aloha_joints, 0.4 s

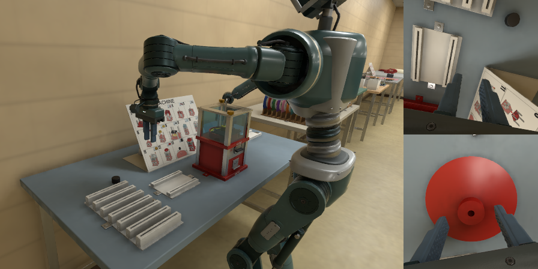R joints 82 33 -123 67 -81 52 123, 528 -266 775, 1 1 -100, -100 0 -1, 66. L joints 93 50 -113 89 93 -68 -52, 497 295 901, 0 -2 -100, 100 0 0, 26. Torso joints 436. Base. Camera -232 909 1255, 58 -74 -33, -77 -63 6
[1.627, 0.876, -1.979, 1.554, 1.629, -1.195, -0.910, 0.24, 1.431, 0.575, -2.155, 1.176, -1.410, 0.907, 2.152, 0.60, 0.436, 0.000, 0.000, 0.000]

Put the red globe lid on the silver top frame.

[1.627, 0.876, -1.979, 1.554, 1.629, -1.195, -0.910, 0.24, 1.376, 0.547, -2.149, 1.114, -1.408, 0.878, 2.130, 0.60, 0.436, 0.000, 0.000, 0.000]
